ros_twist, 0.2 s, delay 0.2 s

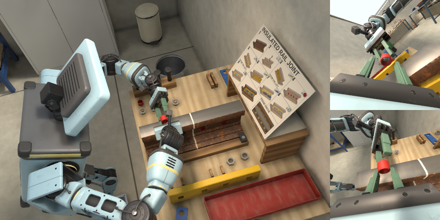R 497 -23 256, 0 81 -59, 100 1 0, 31. L 498 24 261, 2 -100 0, -51 -1 -86, 55. Base. Camera 452 -762 1316, 5 61 -79, 97 -23 -12

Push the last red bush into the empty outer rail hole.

right_twist: {linear: {x: 0.097, y: -0.141, z: -0.179}, angular: {x: 0.00, y: 0.00, z: 0.00}}
right_gripper: {position: 0.018}
left_twist: {linear: {x: -0.043, y: 0.159, z: -0.071}, angular: {x: 0.77, y: 0.30, z: 0.33}}
left_gripper: {position: 0.055}
cmd_vel: {linear: {x: 0.000, y: 0.000}, angular: {z: 0.00}}
